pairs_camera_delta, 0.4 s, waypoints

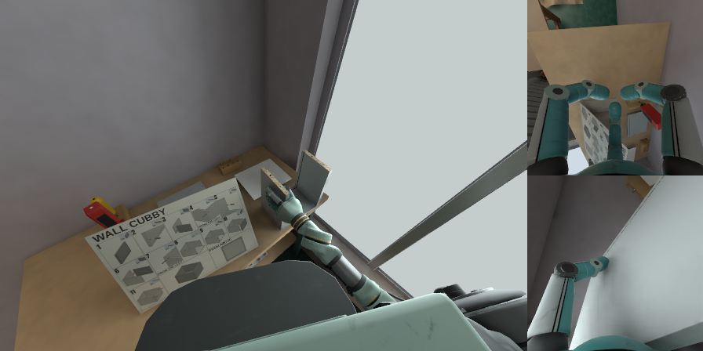R 24 50 659, -57 -61 55, -82 48 -32, 7, tips 0 -18 146, 3 7 141, -6 7 143. L -605 253 317, -22 54 81, -88 -47 8, 18, tips 0 17 132, 15 -9 132, -15 -9 132. Base. Head -11 46. Camera 1500, 0 -69 -72

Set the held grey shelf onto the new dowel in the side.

R: position x=+0 y=+10 z=+9 rotation rx=-1.2 ry=+0.2 rz=-0.2 grip=+33 thumb thumb_x=+0 thumb_y=+41 thumb_z=-33 index index_x=-27 index_y=-25 index_z=-43 middle middle_x=+32 middle_y=-25 middle_z=-48 | L: position x=+1 y=-3 z=+2 rotation rx=-0.1 ry=+0.0 rz=+0.0 grip=-5 thumb thumb_x=+0 thumb_y=-5 thumb_z=+0 index index_x=-4 index_y=+2 index_z=+0 middle middle_x=+4 middle_y=+2 middle_z=+0 | base forward=+0 left=+0 turn_left=+0.0 | head pan=-0.7 tilt=+0.1
